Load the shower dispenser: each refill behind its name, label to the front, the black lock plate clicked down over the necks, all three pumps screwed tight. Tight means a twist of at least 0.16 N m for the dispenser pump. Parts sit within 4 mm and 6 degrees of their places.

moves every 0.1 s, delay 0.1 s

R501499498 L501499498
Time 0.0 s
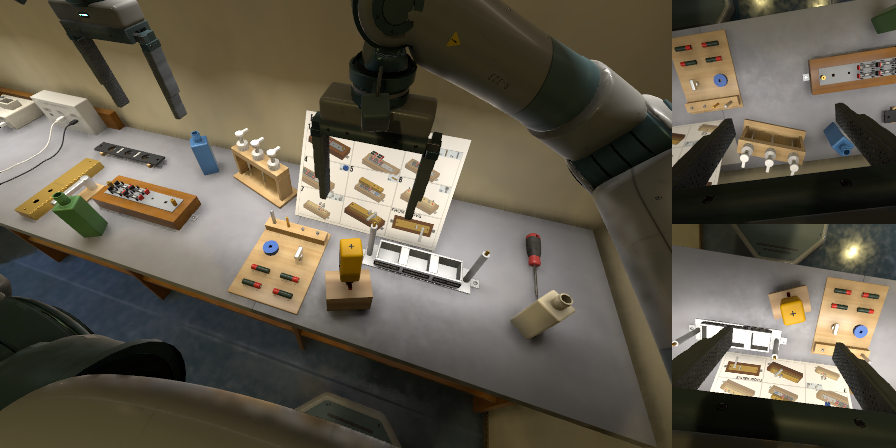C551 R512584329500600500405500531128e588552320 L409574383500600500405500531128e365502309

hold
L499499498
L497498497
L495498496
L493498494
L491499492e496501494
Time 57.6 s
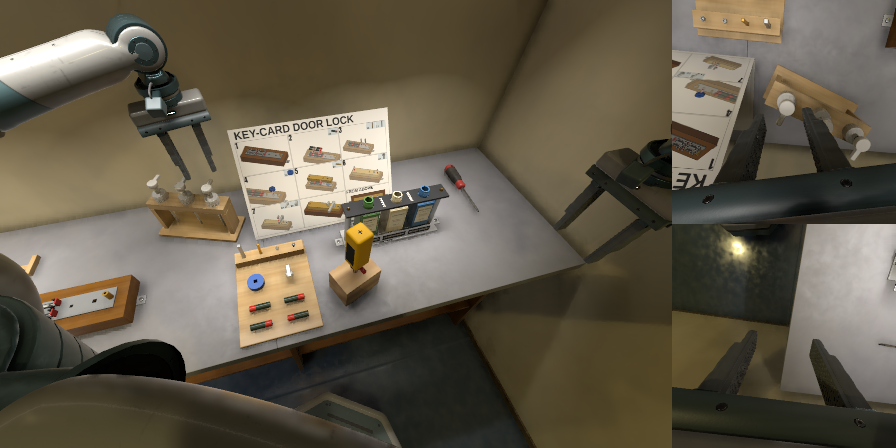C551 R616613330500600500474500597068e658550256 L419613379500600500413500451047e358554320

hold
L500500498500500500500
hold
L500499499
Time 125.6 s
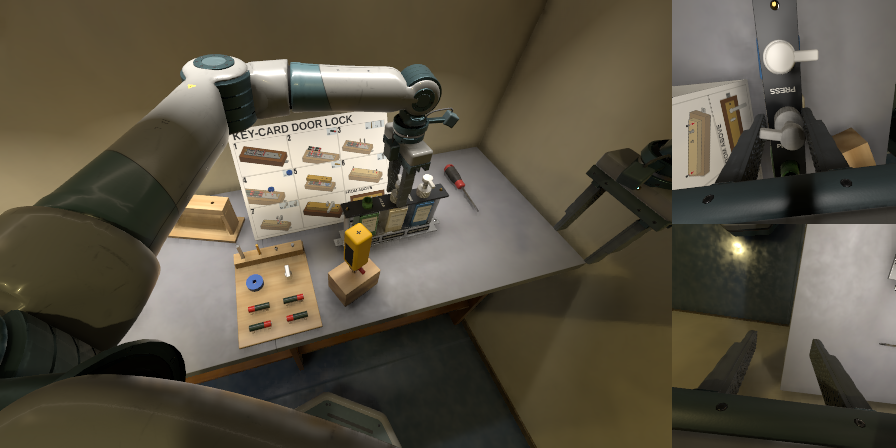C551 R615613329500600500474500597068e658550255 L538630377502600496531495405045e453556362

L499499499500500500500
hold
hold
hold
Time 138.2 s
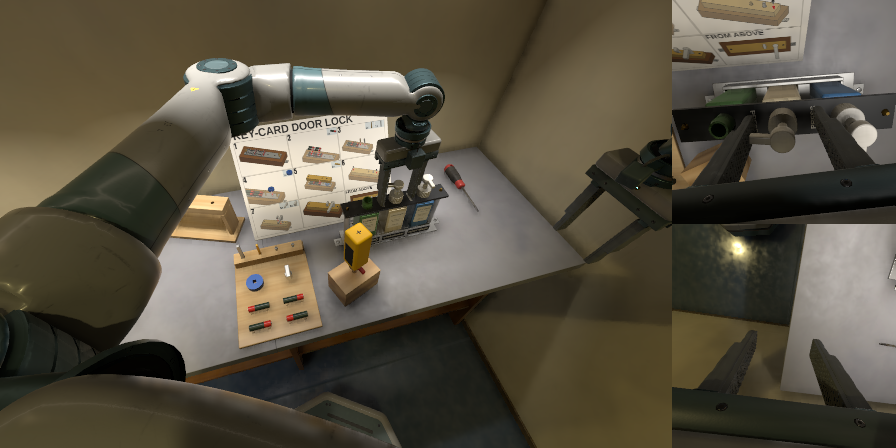C551 R615613330500600500474500597068e658550255 L538630376500600500589500546073e453556362

L499499500500440500500
L499499500500443500500
L499499499500459500500
hold
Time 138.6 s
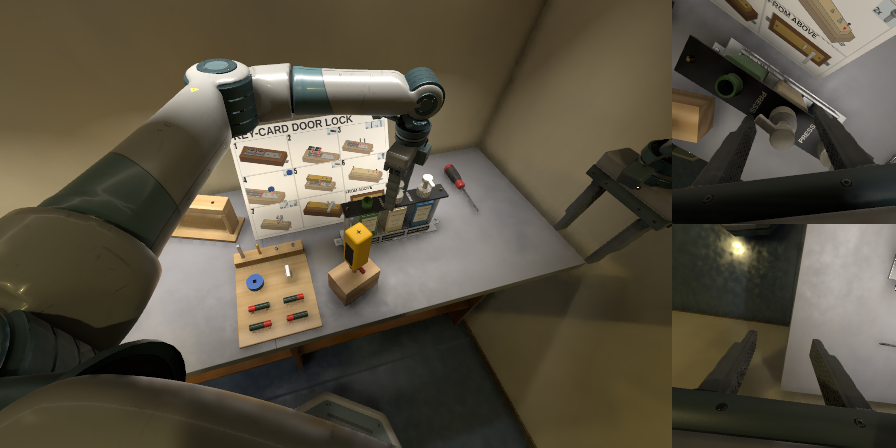C551 R615613330500600500474500597068e658550255 L538630376500600500539500592073e453557362

hold
L498499499500498500460
L498499499500500500460
L498499500500500500460
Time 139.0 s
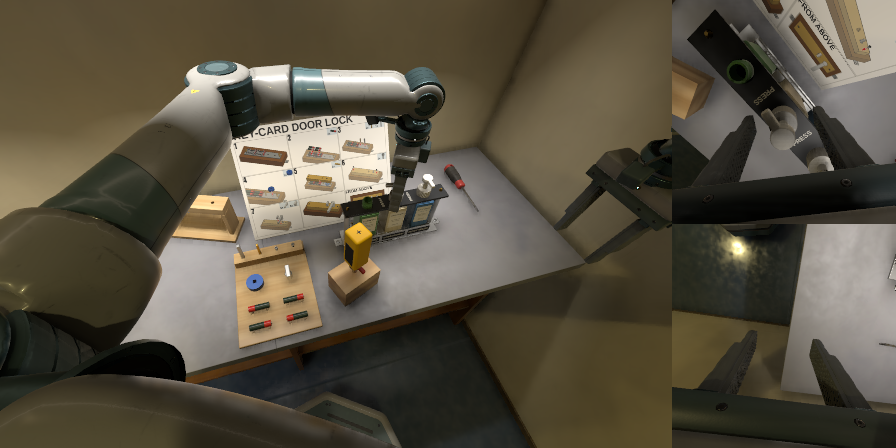C551 R615613330500600500474500597068e658550255 L538630376500600500528500596056e453558362

L499499499500500500484
hold
hold
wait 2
L499499500500508499500
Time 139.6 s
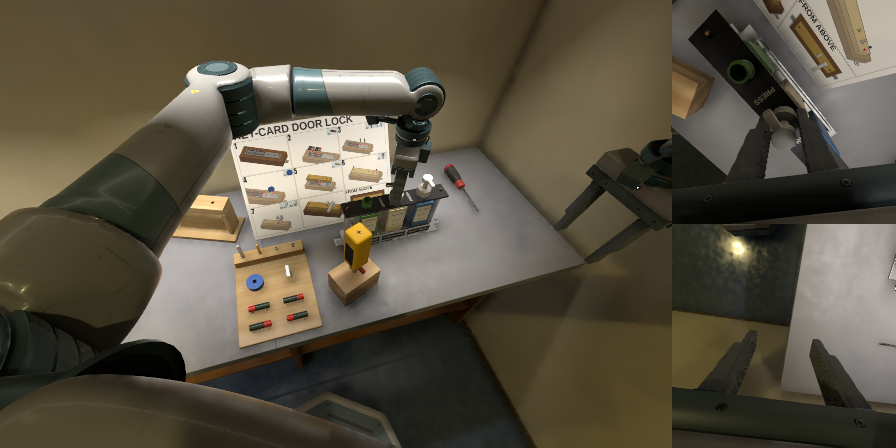C551 R615613330500600500474500597068e658550255 L538630376500600500528500596033e454558362

L499499500500516499500
L499499499500520499500e501499500
L498499500500521500500
L498499500500519500500
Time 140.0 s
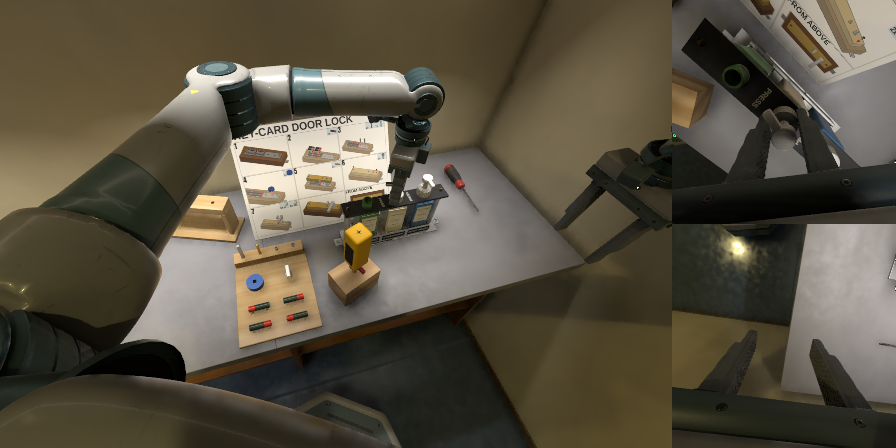C551 R615613330500600500474500597068e658550255 L538630376500600500543500590033e453557362

L499499500500516500500
L499499500500512500500
L499499499500508500500
L499499499500505500500
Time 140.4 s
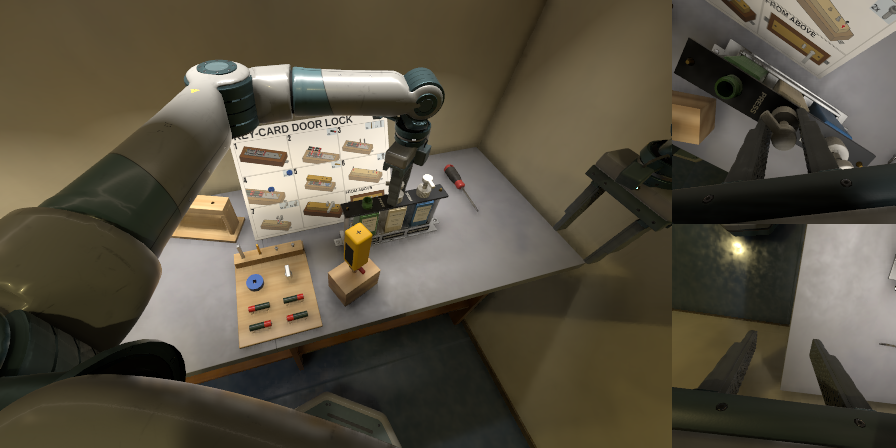C551 R615613330500600500474500597068e658550255 L538630376500600499557501582033e454557362

hold
L499499499500503500500
L499499500500503500500
hold
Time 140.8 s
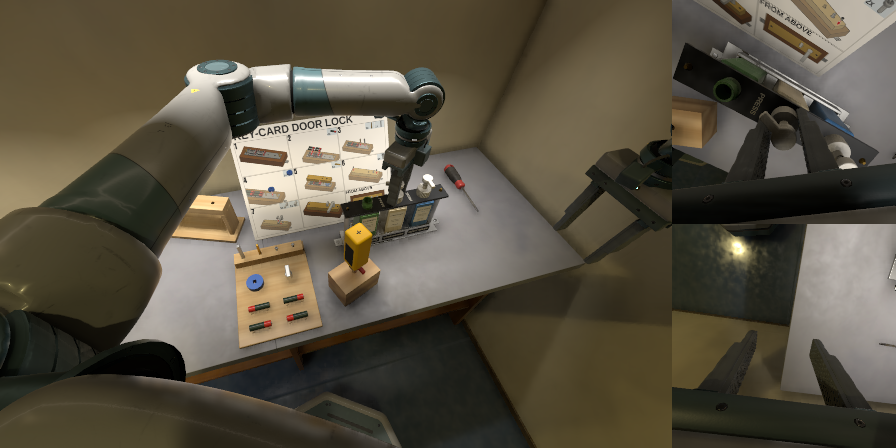C551 R615613330500600500474500597068e658550255 L538630376500600499560501580033e454557362

hold
hold
L498499500501501500514
hold
hold
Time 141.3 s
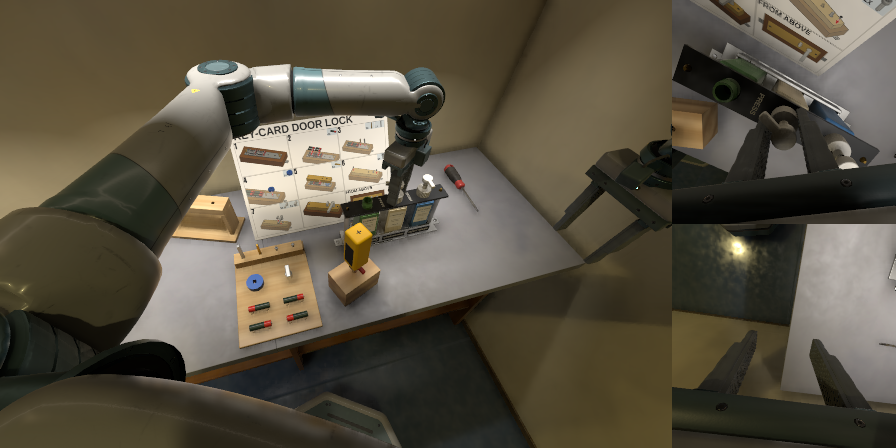C551 R615613330500600500474500597068e658550255 L538630377500600500561500579047e454557362

hold
hold
hold
L499483499
L499466499
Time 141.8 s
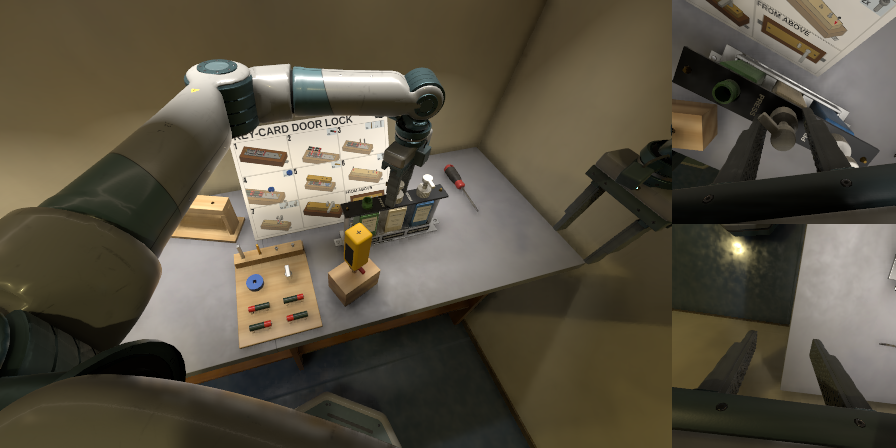C551 R615613329500600500474500597068e658550255 L538629376500600500561500579047e454557362

Re500501503 L498448499e500471501
L494441499500498499500e495465500
Re499501503 L478446499499490500500e482469501
L461456500499481500500
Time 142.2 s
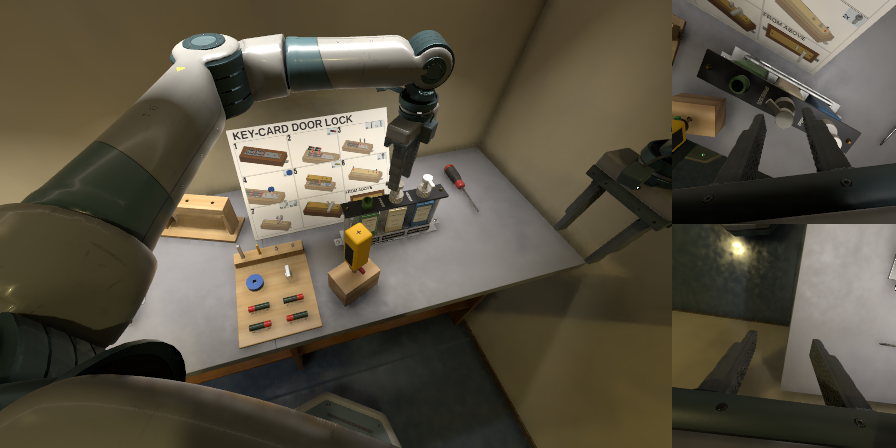C551 R615613329500600500474500597068e657550255 L535611377500600500559500581047e451545362

L445470501499473500500
L436481502500469500500
L433487502500467500500
L433488501500467500500e439493491
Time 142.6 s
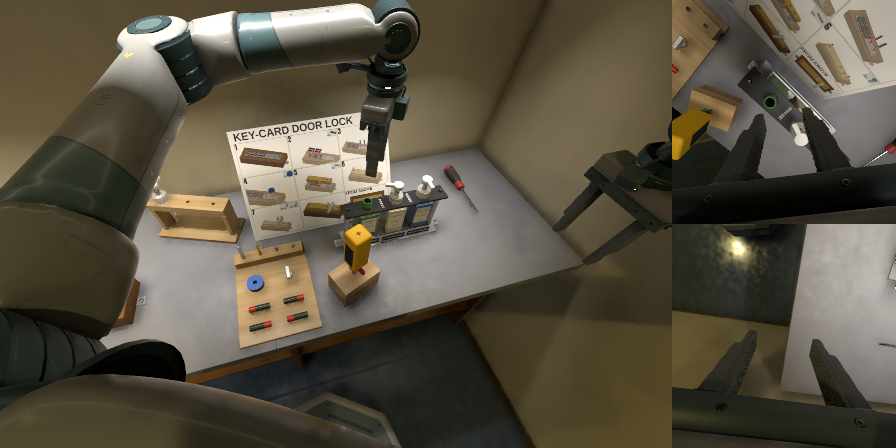C551 R615614330500600500474500597068e658551255 L516604377501600501528499596047e432543362

L433489501499466500500
L433489501499466501500
L433489501499466501500
L432489501499467501500
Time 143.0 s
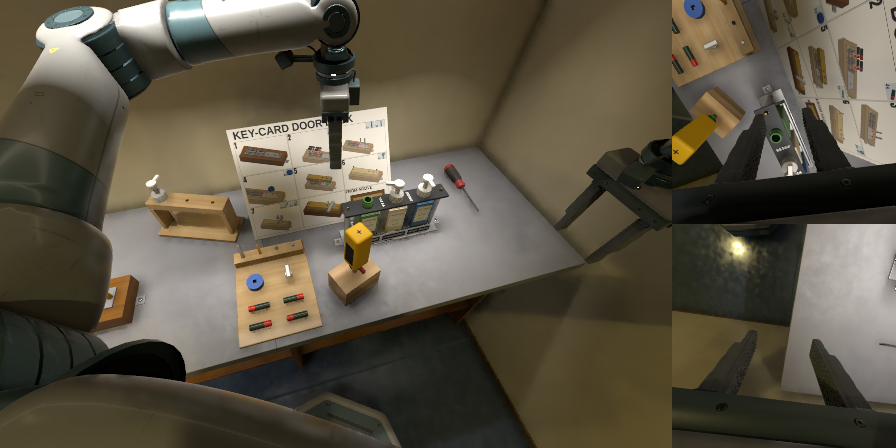C551 R615613330500600500474500597068e658551255 L494599378501600500488500599047e411540357

L432489501499467500500
L432489501500466500500e447496475
L433489501500466500500
L433489501500466501500
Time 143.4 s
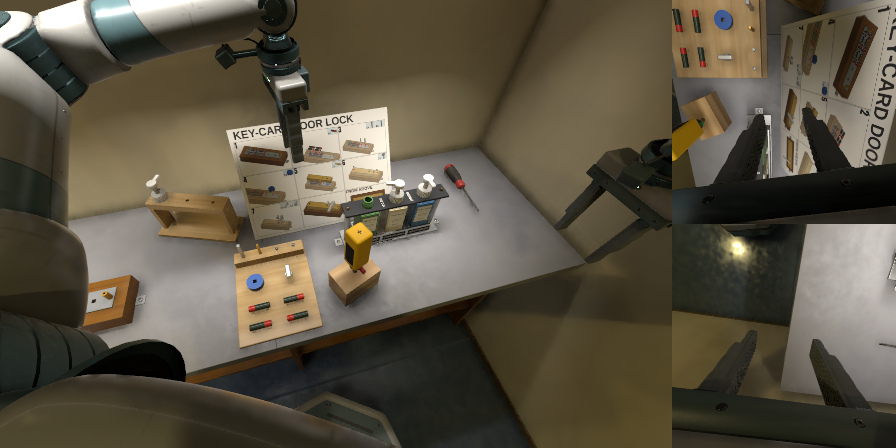C551 R616613330500600500474500597068e658551255 L471596379501600501450500587047e391539348

L433489501499466501500
L433489501499467501500
L433489501500467500500
L433489501500467500500e462500467
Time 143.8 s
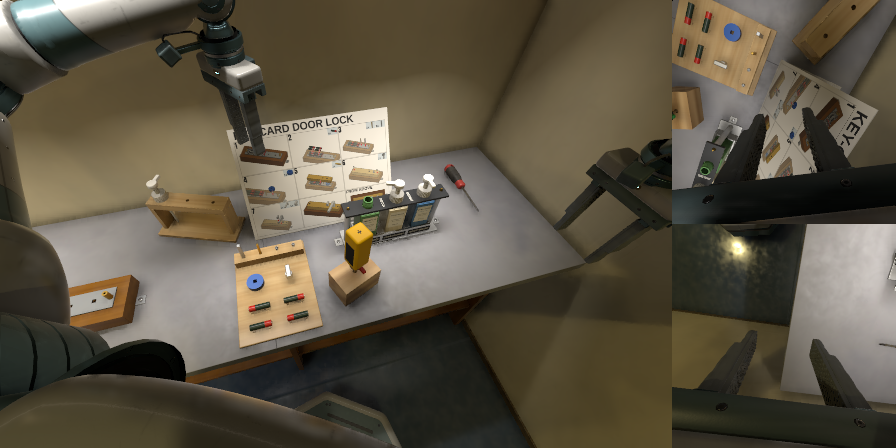C551 R616613330500600500474500597068e658551255 L448592380501600500420500561047e375540337

L433489501500466500500
L433489501500466501500
L434489501500466501500
L434489501500466501500
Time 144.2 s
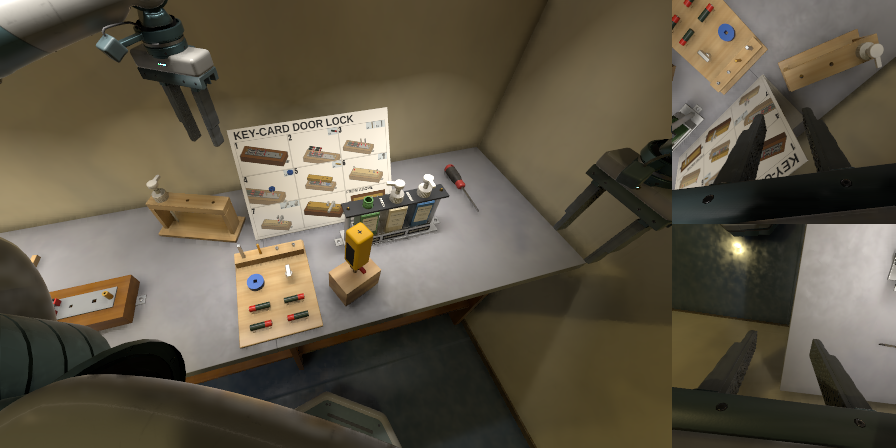C551 R616613330500600500474500597068e658551256 L425589381501600500403501524047e363541325

L434489501500467501500
L433488501500467500500
L433488500500467500500
L435491500500467501500
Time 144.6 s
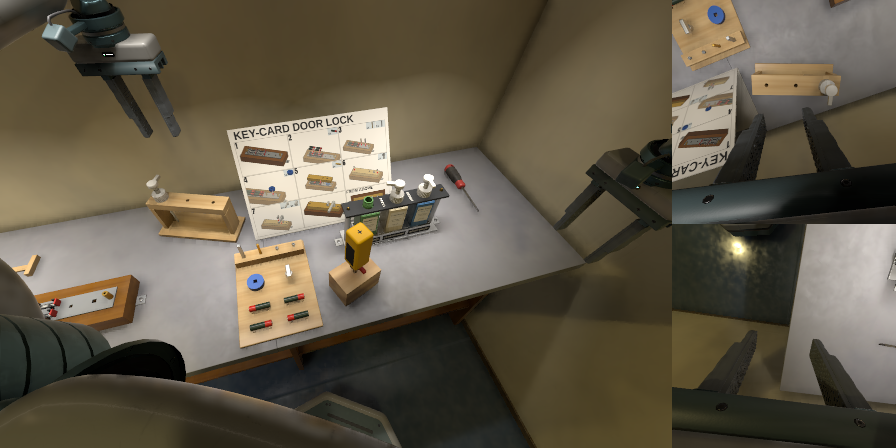C551 R616613330500600500474500597068e658551256 L403585382501600500401501485047e355543315

L441502500500470501500
L450516500500474501500
L467533500500483501500
L484545500
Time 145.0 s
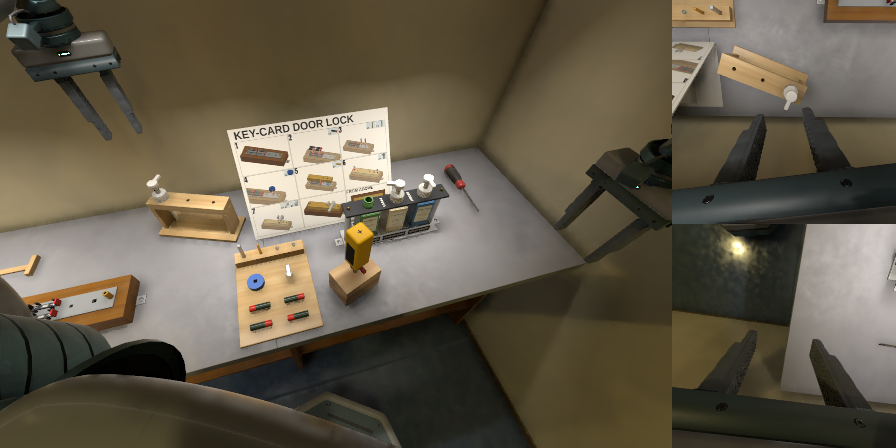C551 R616613330500600500474500597068e658551256 L385590382501600500411500455047e351546308

L495551499
L499553499
L501550498
L501543498
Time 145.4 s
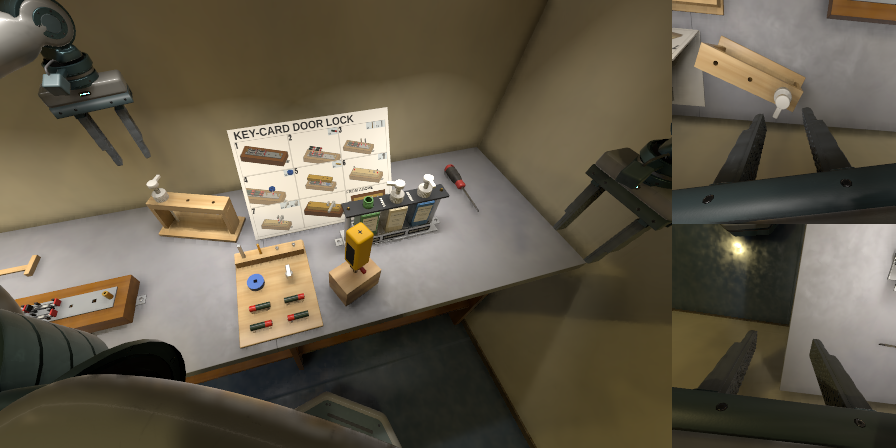C551 R616613330500600500474500597068e658551256 L383608382500600500412500453047e349549305

L501528498
hold
L501503499
hold
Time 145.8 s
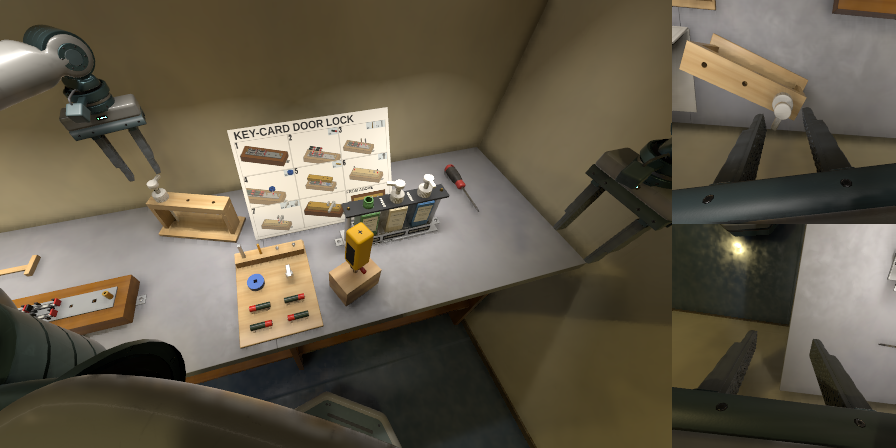C551 R616613330500600500474500597068e658551256 L384615382500600500412500453047e349550304

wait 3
L501498498
L502498498
hold
L502498499
hold
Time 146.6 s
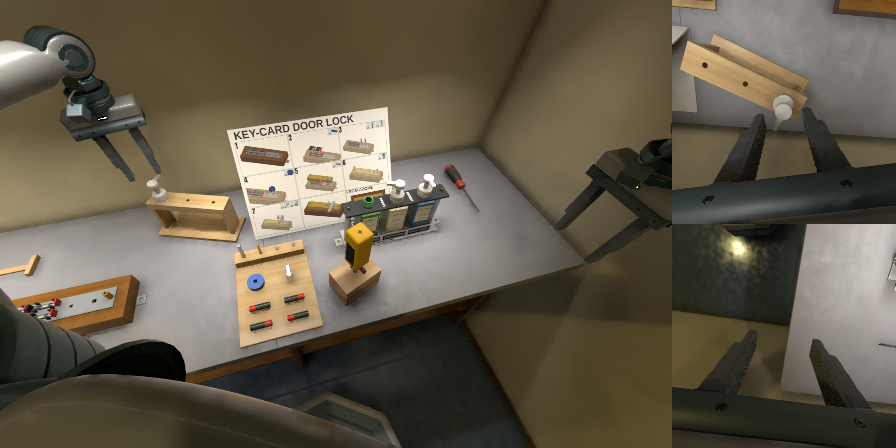C551 R616613330500600500474500597068e658551256 L384615382500600500412500453047e349550304

hold
hold
L501510498500501500500
L501521498500503500500
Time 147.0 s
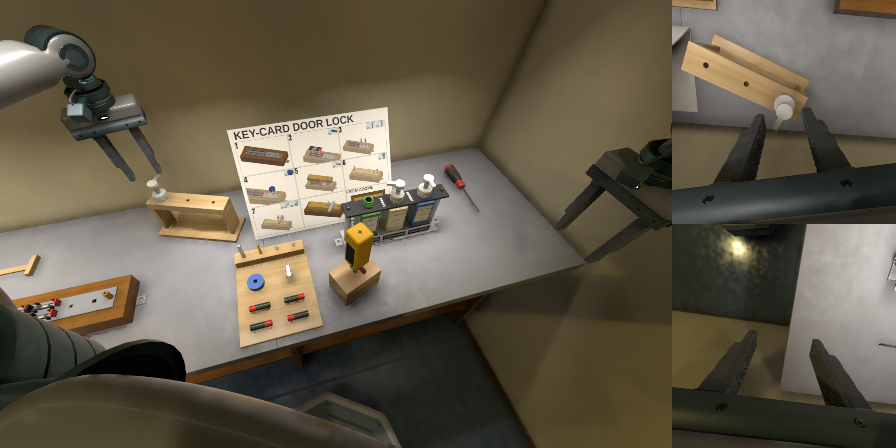C551 R616613330500600500474500597068e658551256 L384616382500600500412500453047e349550304

L500532498
L500536498e501503503
L500533499e501502504
L500527499e501502504
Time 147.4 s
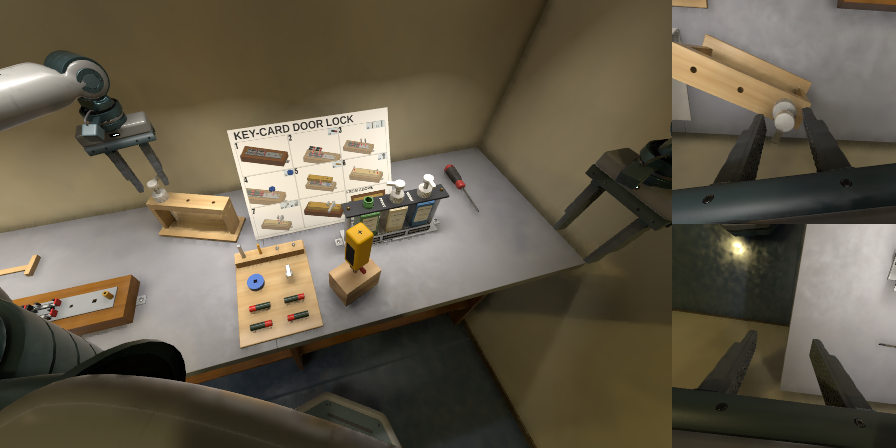C551 R616613330500600500474500597068e658551256 L384628382500600500411500455047e349552305

L500522499e501503504
L501518498e502503504
L501511499e502501504
hold
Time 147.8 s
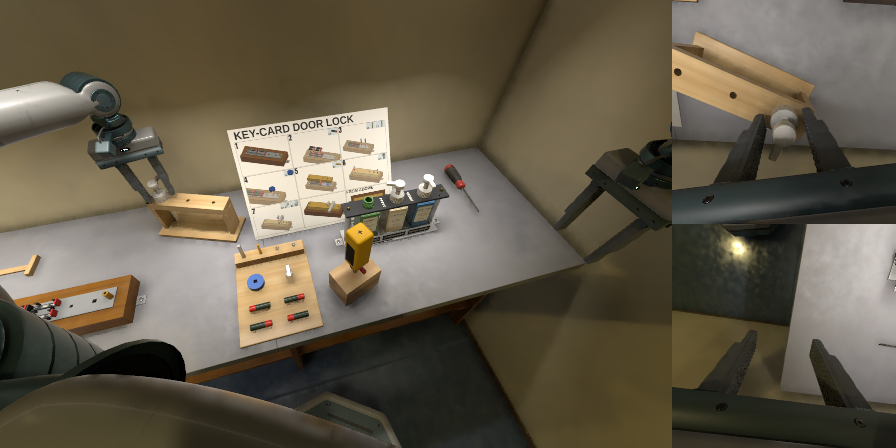C551 R616613330500600500474500597068e658551256 L384634382500600500411500455047e349552305

hold
L500499498500500500477
hold
hold
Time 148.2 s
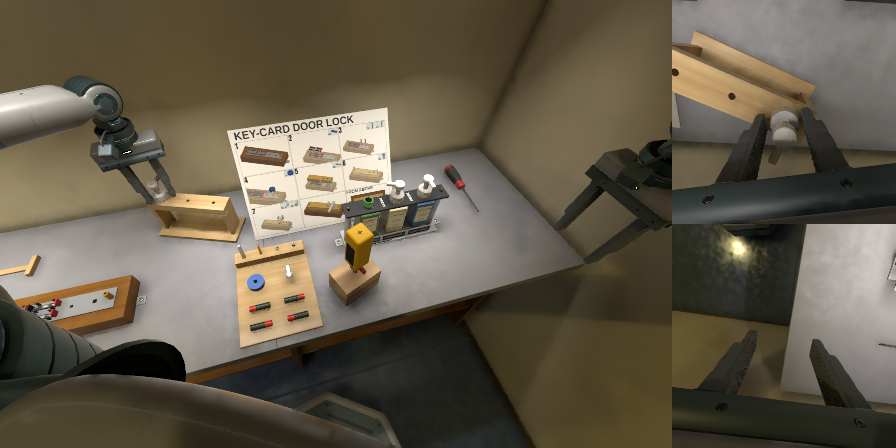C551 R616613330500600500474500597068e658551256 L384635382500600500411500455033e349552305

hold
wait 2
L501481499
L501463499
L501444499
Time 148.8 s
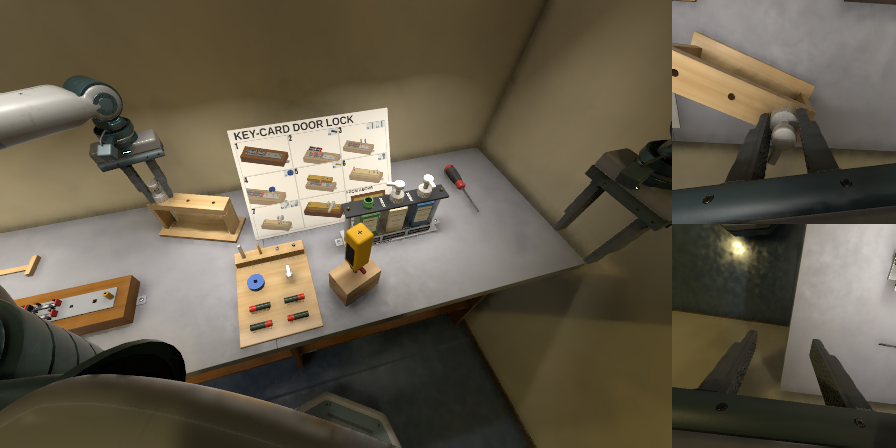C551 R616613330500600500474500597068e658551256 L384632382500600500411500455033e349552305

L501436498
L503432498
L510434498
L528449497500499500500
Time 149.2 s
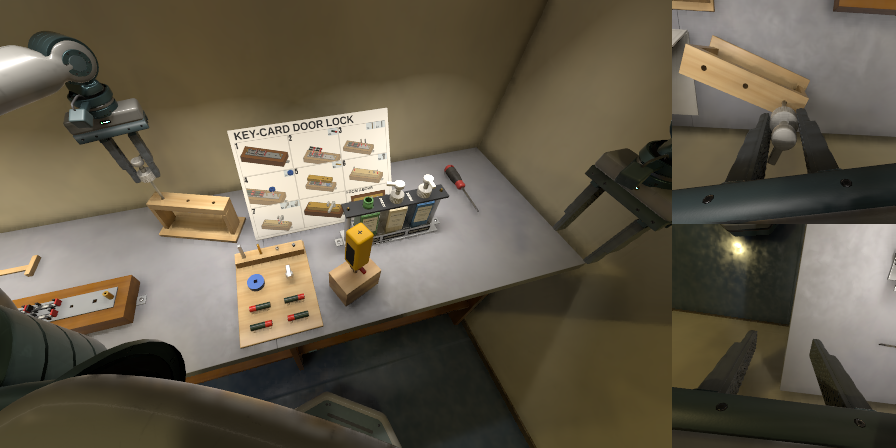C551 R616613330500600500474500597068e658551256 L385611382500600500411500455033e349549305

L548467495500498500500e514489522
L562483494499497500500
L568490493499496500500
L570493493499496500500
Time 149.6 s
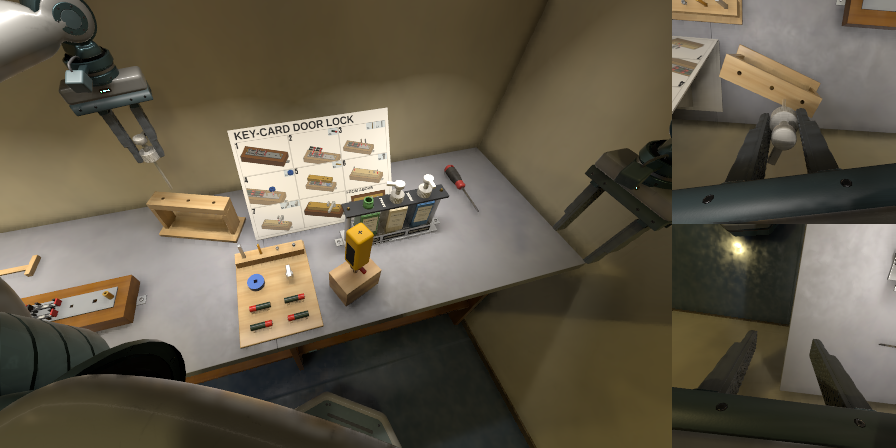C551 R616613330500600500474500597068e658551256 L400600381500600500412500453033e354546313

L570494493500496499500
L570495493500496499500
L570495493500496499500e531490537
L570494493500496499500
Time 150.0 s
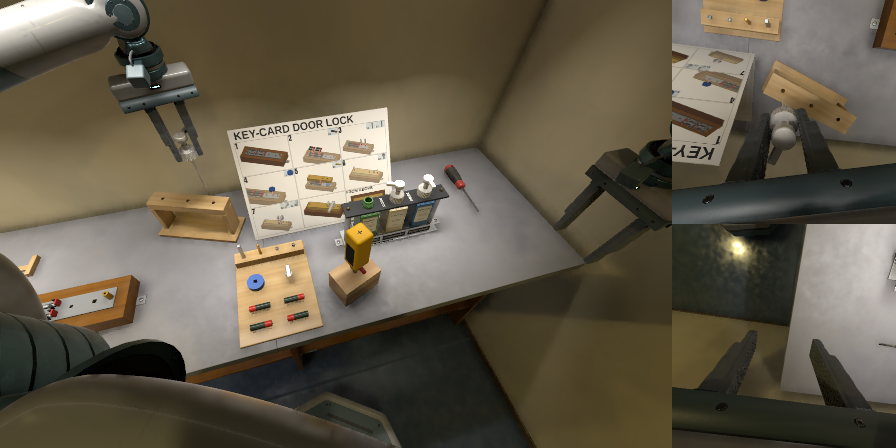C551 R616613330500600500474500597068e658551256 L424598379500600500414500448033e362543325

L570494493500496499500
L570494493500497499500
L570494493500497499500
L570494493500496500500e548490537
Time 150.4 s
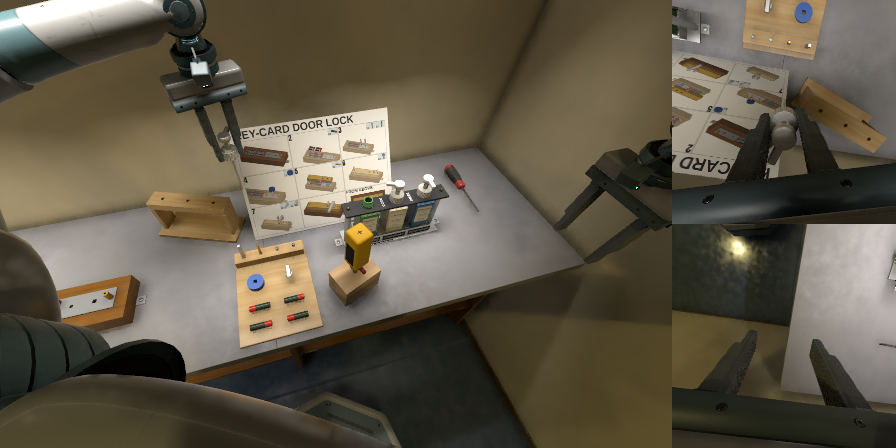C551 R616613330500600500474500597068e658551256 L448597377500600500417500445033e376540338

L569495493500496500500e551488535
L569494493500496500500e554488533
L569494493500496499500e558490531
L570494493500496499500e559491528
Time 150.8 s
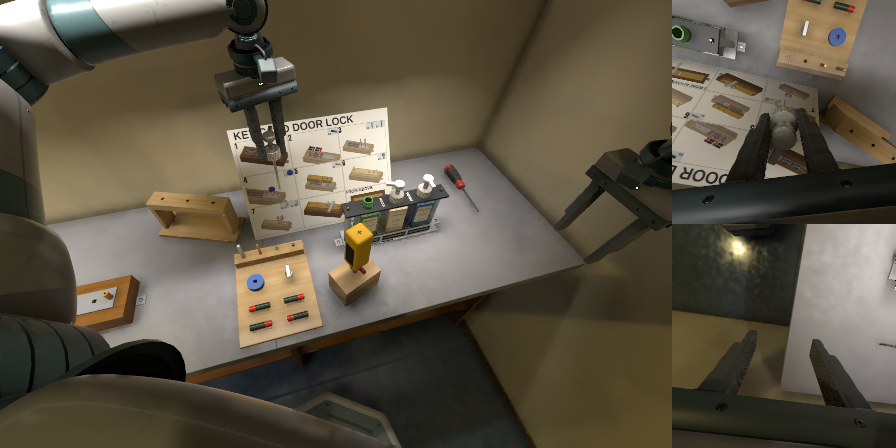C551 R616613330500600500474500597068e658551255 L471595375499600500419499441033e394536349

L570494494501497499500e560492525
L569494494501497499500e562492522
L569494493501496499500e564493519
L568495493500496499500e566494516
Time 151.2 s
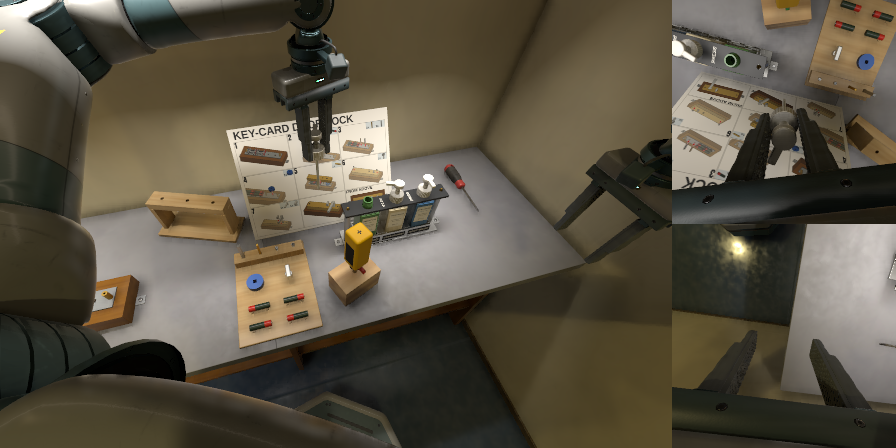C551 R615613330500600500474500597068e658551255 L495593373500600500422500437033e415532357

L566498493500496499500e563495512
L553508495e553502509
L538516496
L519516497501499499500
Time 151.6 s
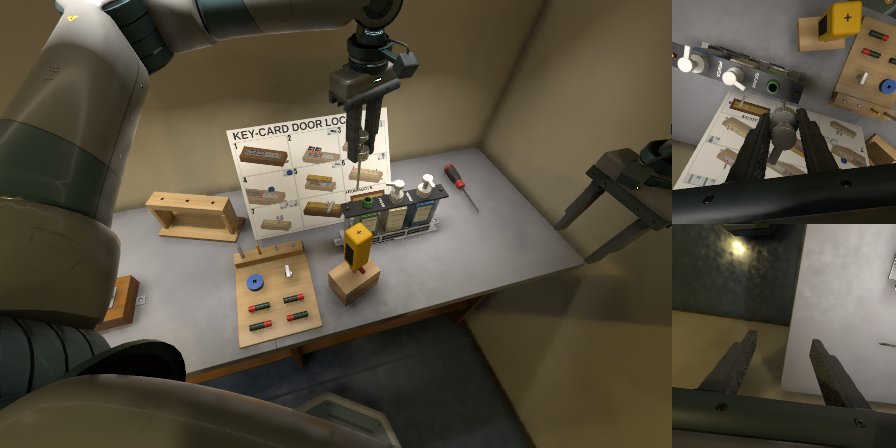C551 R615613330500600500474500597068e657551255 L516594372500600499425499434033e433532360

L507509498
hold
L499499499500500500500
L499499499
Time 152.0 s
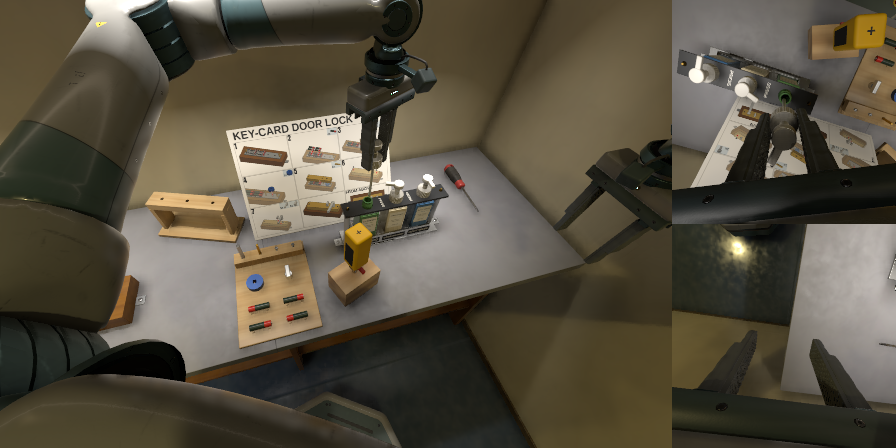C551 R615613329500600500474500597068e658551255 L520598371500600500425501434033e435533361

hold
L498505500
L497514500
L497527500
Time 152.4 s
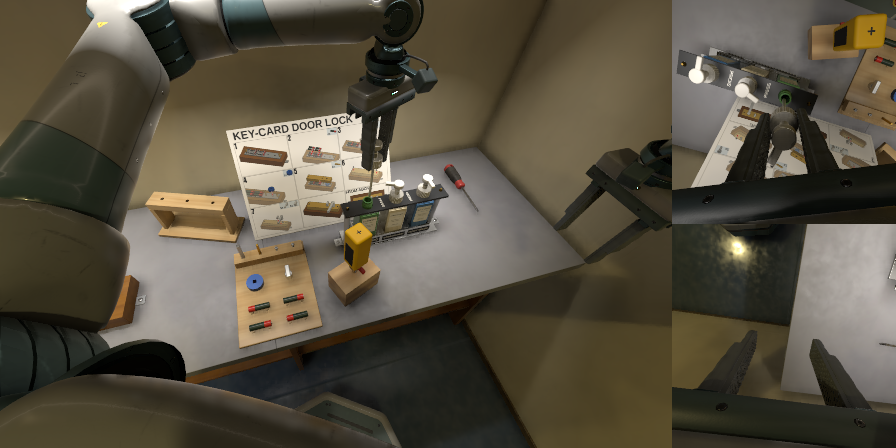C551 R615613330500600500474500597068e658551255 L520598371500600500425500434033e435534361

L497540500
L498549500
L499551499500500500500
L499546499
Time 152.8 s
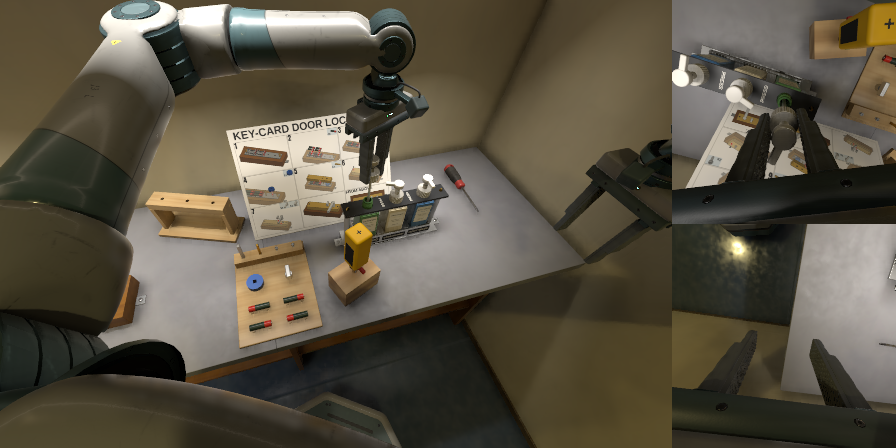C551 R615613330500600500474500597068e658551255 L519612372500600500425500434033e435543362

L499536499
L499523499e503513501
Le503505500
hold
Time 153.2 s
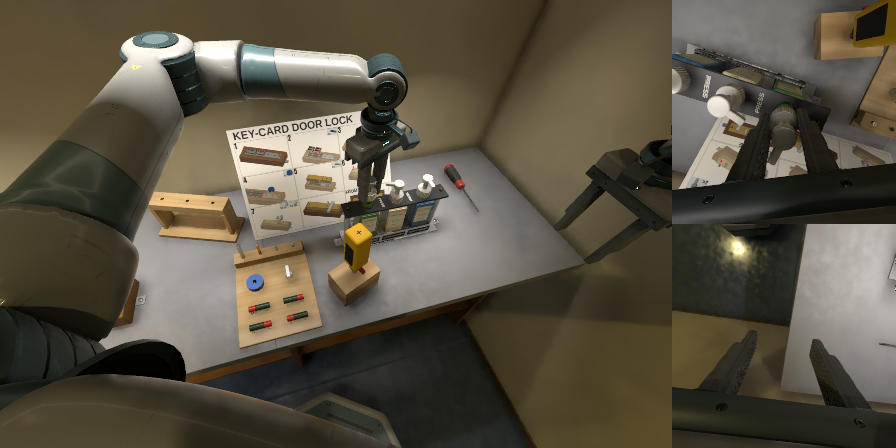C551 R615614330500600500474500597068e658551255 L519625372500600500425499434033e435549362

hold
hold
hold
hold
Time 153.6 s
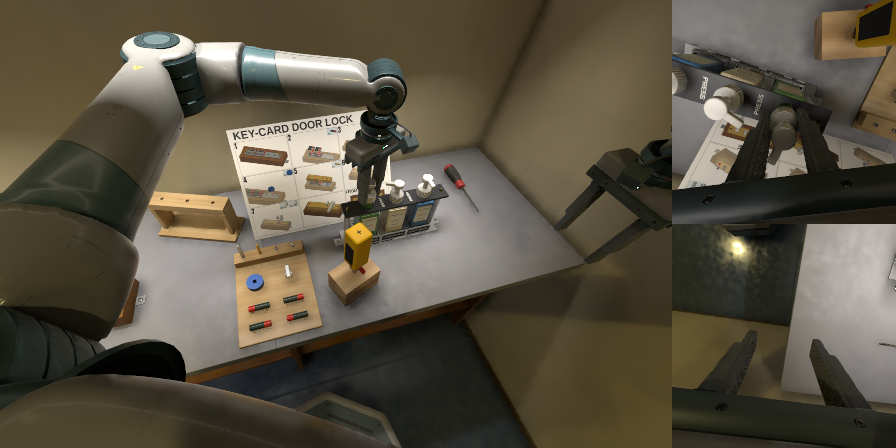C551 R615613330500600500474500597068e658551255 L519624372500600500425500434033e435548362

hold
L498500499
L497500499
hold
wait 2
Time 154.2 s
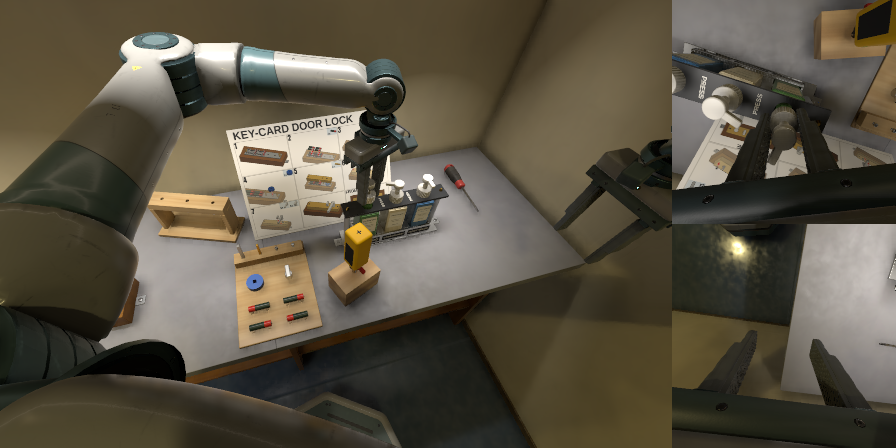C551 R615613330500600500474500597068e658551255 L519625372500600500425500434033e435548362

hold
L499503499
L499507499
L499510500
L499510500
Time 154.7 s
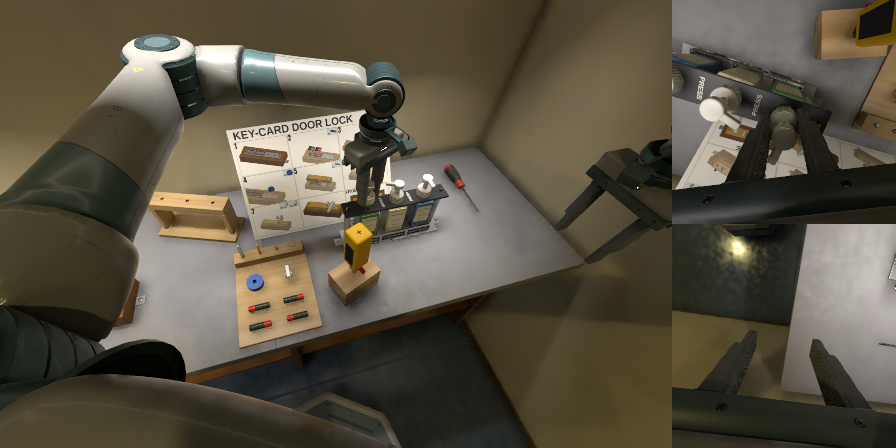C551 R615613330500600500474500597068e658551255 L519627372500600500425500434033e435550362

L499507500
hold
hold
hold
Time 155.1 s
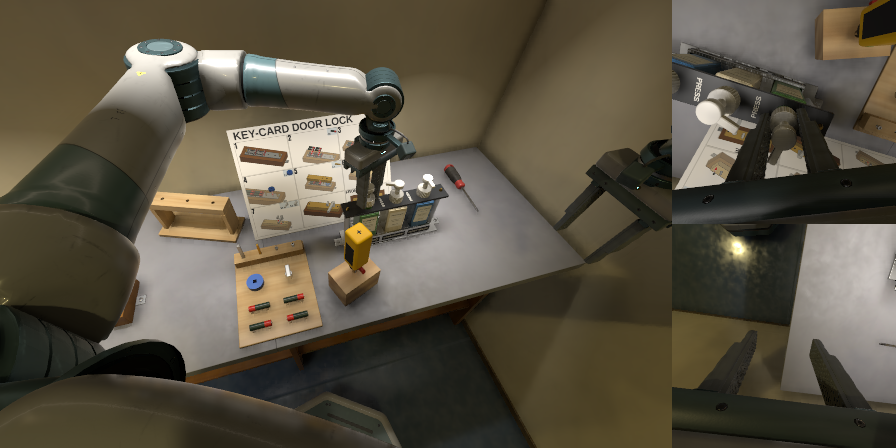C551 R615613330500600500474500597068e658551256 L519628372500600500425500434033e435551363

L499503500500523500500
L499503500500545500500
L498503500500561500500e502500501
L498503500500566500500
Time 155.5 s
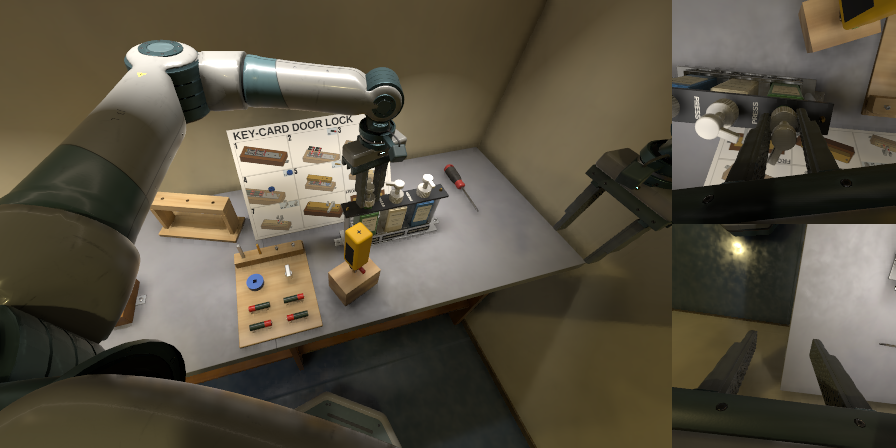C551 R615613330500600500474500597068e658551256 L519628372500600500405500468033e435551363

L498503500500567500500
L499503500500568500500
L499503500500568500500e502501501
L499503500500568500500
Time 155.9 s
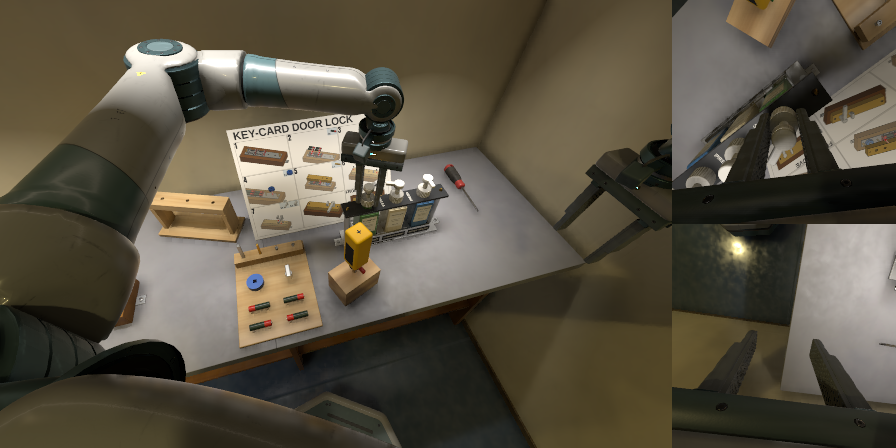C551 R615613330500600500474500597068e658551256 L519628372500600500411500545033e435550363

L499503500500568500500
L499503500500568500500
L499503500500569500500e502501501
L498503500500569500500
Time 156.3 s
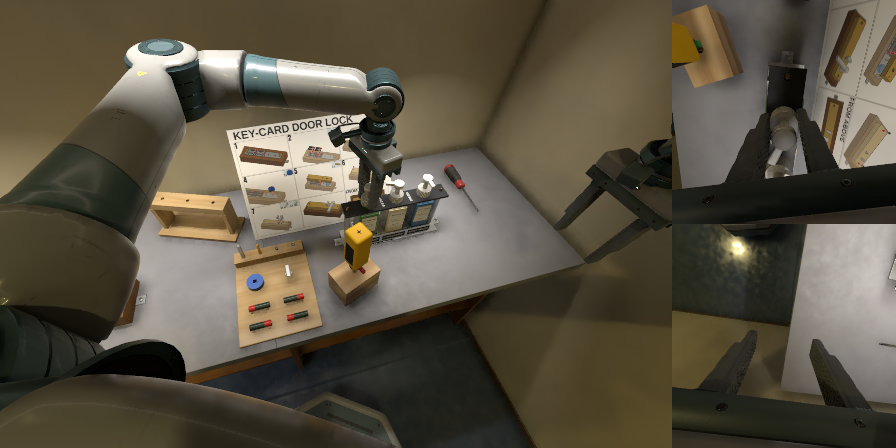C551 R615613330500600500474500597068e658551256 L519628372500600500470500595033e435550363

L498503500500568500500
L498503500501566500500
L499503500501553500500e501501501
L499503500500539500500
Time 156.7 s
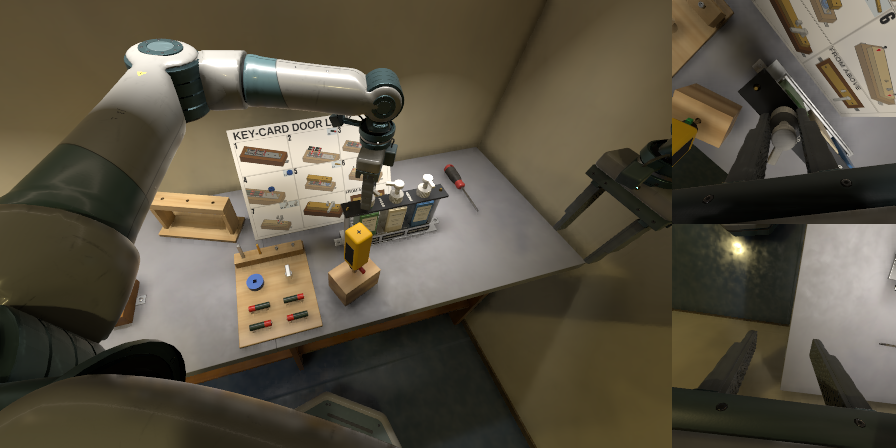C551 R615613330500600500474500597068e658551256 L519628372500600500543500590033e435550363

L499503500500529500500
L499503500500525500500
L499503500501524500500
L499503500501523500500
